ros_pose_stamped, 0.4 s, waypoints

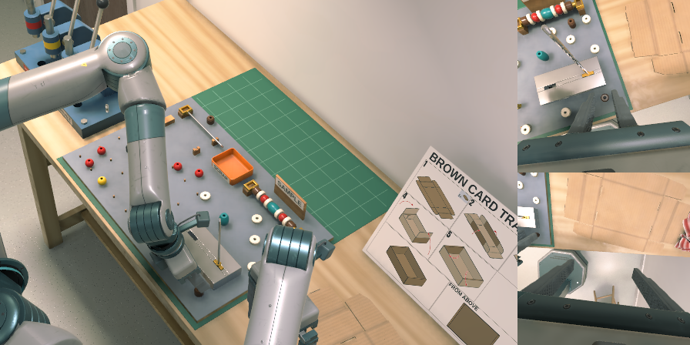R 464 -440 272, 0 0 -100, 0 -100 0, 128. L 484 -135 71, 37 -3 -93, -9 -100 0, 35. Base. Camera -8 -986 1480, 40 54 -74, 84 -54 5
right_pose: {position: {x: 0.4636, y: -0.4398, z: 0.2720}, orientation: {x: -1.000, y: 0.000, z: 0.001, w: 0.001}}
right_gripper: {position: 0.1280}
left_pose: {position: {x: 0.4842, y: -0.1349, z: 0.0714}, orientation: {x: 0.981, y: -0.044, z: 0.190, w: 0.009}}
left_gripper: {position: 0.0355}
base: {forward: 0.0000, left: 0.0000, turn_left: 0.000}

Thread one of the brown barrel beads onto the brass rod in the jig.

right_pose: {position: {x: 0.4634, y: -0.4398, z: 0.2719}, orientation: {x: -1.000, y: 0.000, z: 0.001, w: 0.000}}
left_pose: {position: {x: 0.4854, y: -0.1356, z: 0.0305}, orientation: {x: 0.981, y: -0.043, z: 0.190, w: 0.009}}
base: {forward: 0.0001, left: -0.0001, turn_left: 0.000}
